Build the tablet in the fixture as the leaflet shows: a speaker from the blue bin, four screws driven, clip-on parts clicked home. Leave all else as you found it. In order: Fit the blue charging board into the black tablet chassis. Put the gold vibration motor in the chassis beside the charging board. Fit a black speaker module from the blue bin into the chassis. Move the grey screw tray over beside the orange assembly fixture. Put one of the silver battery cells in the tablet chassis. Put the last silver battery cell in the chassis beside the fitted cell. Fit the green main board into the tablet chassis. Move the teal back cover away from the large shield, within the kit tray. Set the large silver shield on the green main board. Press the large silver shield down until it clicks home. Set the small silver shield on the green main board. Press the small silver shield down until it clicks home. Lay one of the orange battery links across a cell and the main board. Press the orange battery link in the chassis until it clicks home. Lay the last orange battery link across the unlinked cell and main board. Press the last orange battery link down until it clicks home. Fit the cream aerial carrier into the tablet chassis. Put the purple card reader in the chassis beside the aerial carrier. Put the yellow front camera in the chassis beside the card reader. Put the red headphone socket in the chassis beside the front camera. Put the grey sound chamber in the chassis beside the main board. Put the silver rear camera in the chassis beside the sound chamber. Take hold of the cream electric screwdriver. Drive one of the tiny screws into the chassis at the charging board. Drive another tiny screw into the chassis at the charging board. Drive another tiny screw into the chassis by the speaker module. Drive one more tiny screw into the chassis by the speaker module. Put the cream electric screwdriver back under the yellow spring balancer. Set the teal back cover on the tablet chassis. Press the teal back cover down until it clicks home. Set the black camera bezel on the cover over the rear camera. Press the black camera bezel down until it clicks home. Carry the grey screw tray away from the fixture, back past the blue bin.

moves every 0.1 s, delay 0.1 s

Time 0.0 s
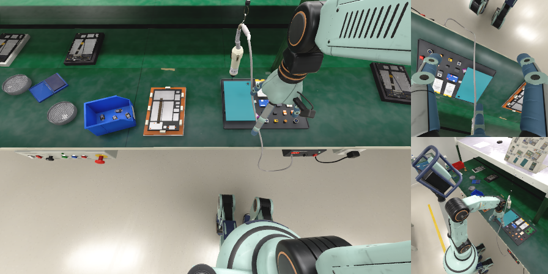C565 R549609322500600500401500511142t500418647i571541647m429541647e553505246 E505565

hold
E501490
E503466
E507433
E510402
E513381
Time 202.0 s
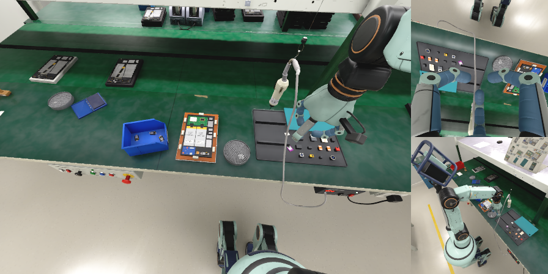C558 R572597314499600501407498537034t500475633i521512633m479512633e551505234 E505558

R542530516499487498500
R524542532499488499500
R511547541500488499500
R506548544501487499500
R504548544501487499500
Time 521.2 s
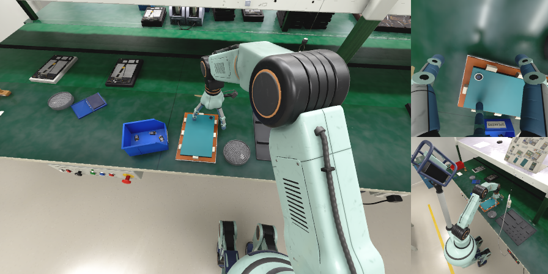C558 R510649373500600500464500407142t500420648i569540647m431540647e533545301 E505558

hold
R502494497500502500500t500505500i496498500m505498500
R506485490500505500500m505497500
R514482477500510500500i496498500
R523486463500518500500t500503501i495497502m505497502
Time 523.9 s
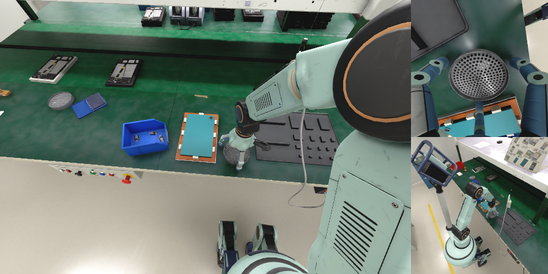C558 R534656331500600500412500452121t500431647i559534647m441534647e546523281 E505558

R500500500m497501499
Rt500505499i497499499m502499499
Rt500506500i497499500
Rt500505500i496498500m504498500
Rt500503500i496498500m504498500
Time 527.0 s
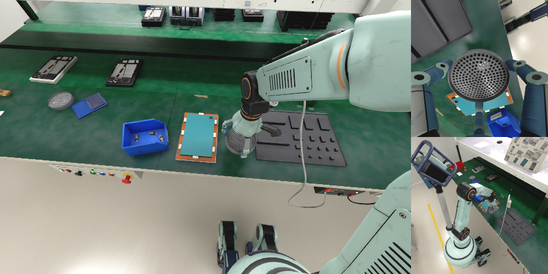C558 R534631331500600501412500452104t500439646i552529647m448529647e549513265 E505558

hold
hold
hold
B500501500
B500504500
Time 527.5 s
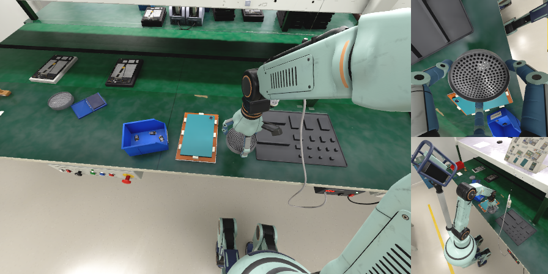C558 R535631331500600500412500452104t500439646i552529647m448529647e549513265 E505558

B500508500
B500512500
B500516500
Ri480491499 B500520500
B500523500
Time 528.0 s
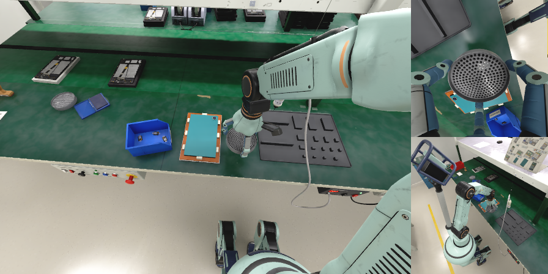C558 R534631331500600500412500452104t500439646i552529647m448529647e549513265 E505558

B500527501
R499500500 B500529501
B500531500
B500533500
B500535500
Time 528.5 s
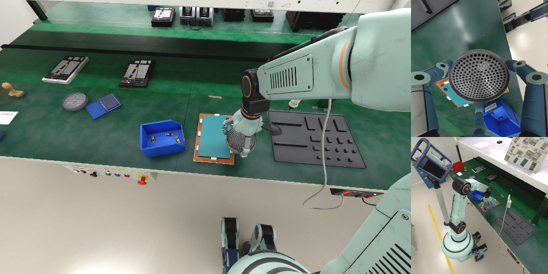C558 R534631331500600500412500452104t500439646i552530647m448529646e549513265 E505558

B500537500
B500539500
B500538501
B500538501
B500537500
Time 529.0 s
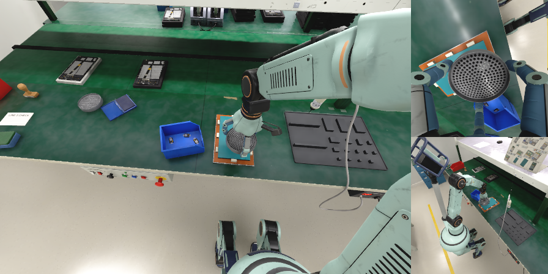C558 R534631331500600500412500452104t500439646i552530647m448529646e549513265 E505558

B500537500
B500535501
Rm520491499 B501532501
B501530500
B500528500
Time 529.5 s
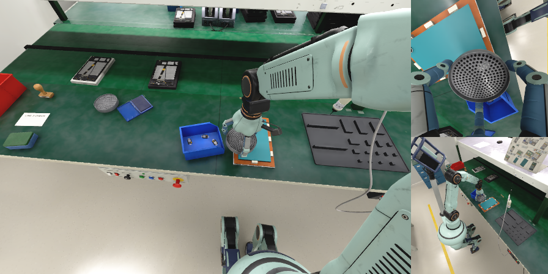C558 R535631331500600500412500452104t500439646i552530647m448529646e549513265 E505558

B500525500
B500522500
B500518500
B500514500
B500510500
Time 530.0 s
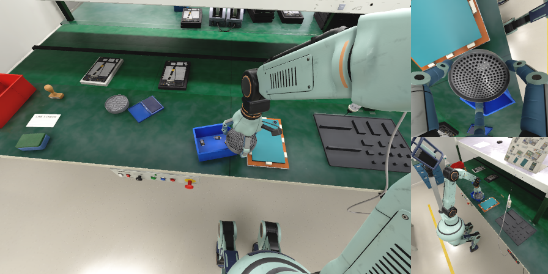C558 R535631331500600500412500452104t500439646i552530647m448530646e549513265 E505558

B500506500
hold
hold
R499498500
R490491503
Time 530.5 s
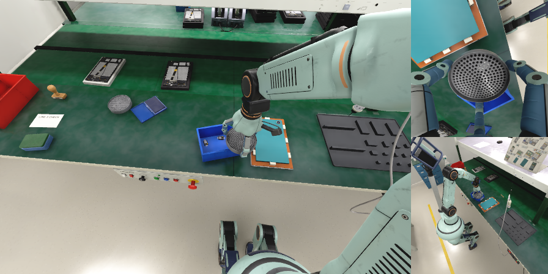C558 R534631331500600500412500452104t500439646i552530647m448530646e549513265 E505558

R479483506
R468480508
R461481510
R456486512
R455492513
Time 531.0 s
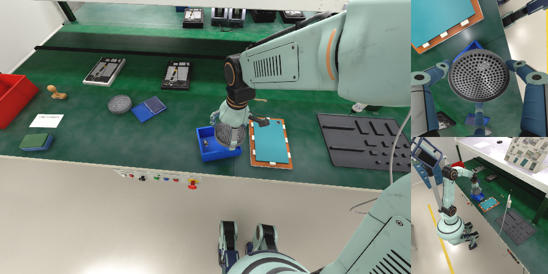C558 R522623334500600501412500452104t500439646i552530647m448530646e546514265 E505558

R455497513
R455500513
R454501513
R453501513
R453502512
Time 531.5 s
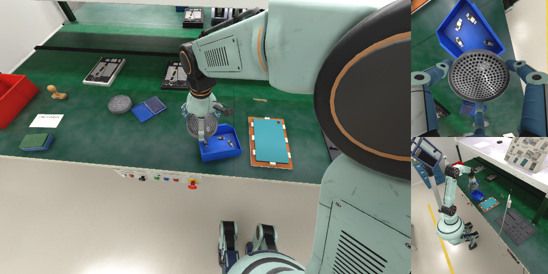C558 R497621342501600500412501452104t500439646i552530647m448530646e535520275 E505558

R455503512
R456507513500500501500
R457513513
R461524511
R469532509
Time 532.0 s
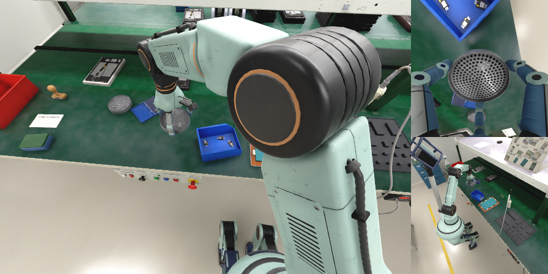C558 R472624350500600500412500452104t500439646i552530647m448530646e521532285 E505558

R477540507
R485543505
R491544502
R495541501
R498531501
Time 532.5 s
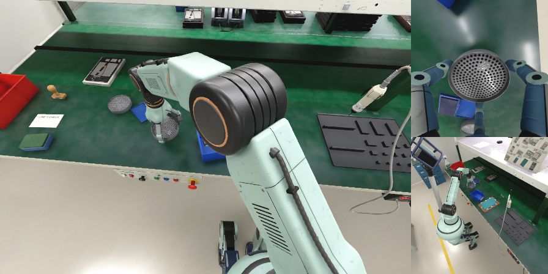C558 R461645353500600500412500452104t500439646i552530647m448530646e511546292 E505558

R500519501
R500512500500501500500
R500507499
hold
R501501500t500510501i485493500m515493500
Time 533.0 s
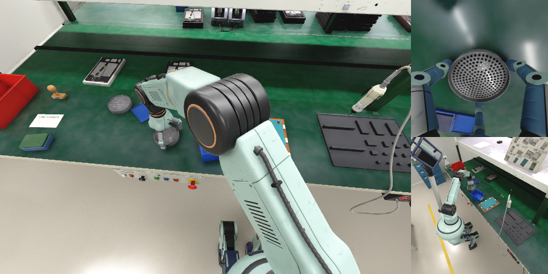C558 R460656353500600500412500453104t500440646i552530647m448530646e508552295 E505558

Rt500503500i495498500m505498500
R500501500t500499500i501501500m499500500
Rt500497500i503501500m497501500
Rt500495500i504502500m496502500
Rt500492500i507504500m493504500
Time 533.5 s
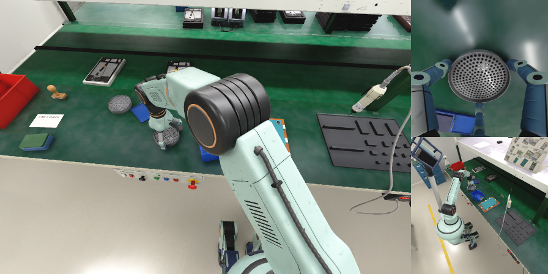C558 R460656353500600500412500453108t500438646i554531647m446531646e508552295 E505558

Rt500495500i505503500m495503500
hold
hold
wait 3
R500497500
R500493500
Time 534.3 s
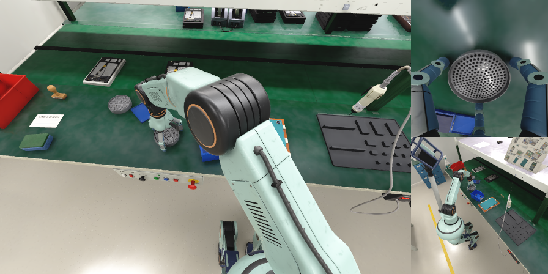C558 R460656353500600500412500453121t500431647i559534647m441534646e508552295 E505558

R500487500
R500480500t500495500i504502500m496503500
R500470500t500493500i506504500m494504500
R500463499t500496500i503502500m497502500
R500457496t500491500i508505500m492505500
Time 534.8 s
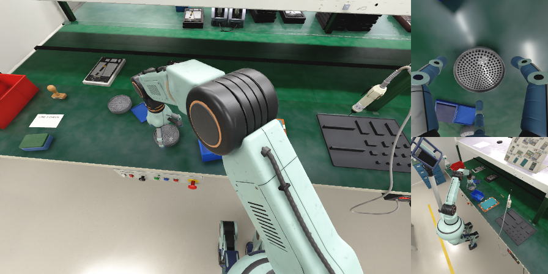C558 R460647353500600500412500453130t500427647i563536647m437536647e510548293 E505558

R499456492
R499457488m495503500
R499460486t500499500
R499470487
R499480490
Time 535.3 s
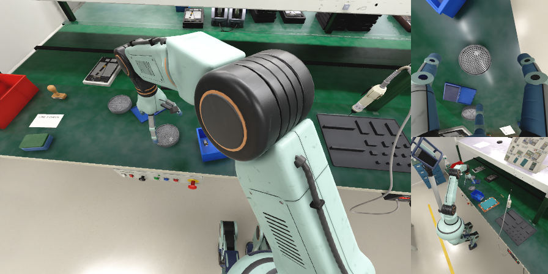C558 R460624349500600500412500453142t500418647i571541647m429541646e514537285 E505558

R500490495
hold
hold
hold
hold
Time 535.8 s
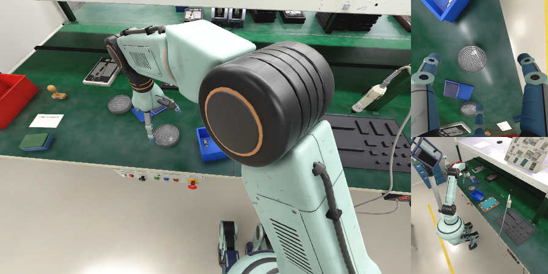C558 R460619346500600500412500453142t500418647i571541647m429541646e515534283 E505558

hold
hold
hold
hold
hold
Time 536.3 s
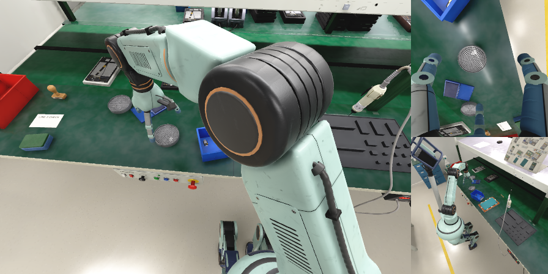C558 R460619346500600500412500453142t500418647i571541647m429541646e515534283 E505558

done
